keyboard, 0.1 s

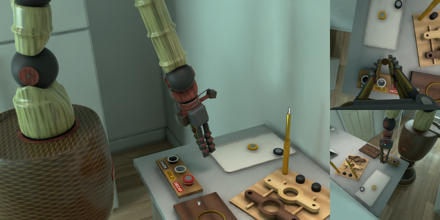R 71 722 1124, 23 96 16, 54 1 -84, 22. Camera 1584, -4 46 89, 100 8 0

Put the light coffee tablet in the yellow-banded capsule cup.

> a13 f2 s4 x2
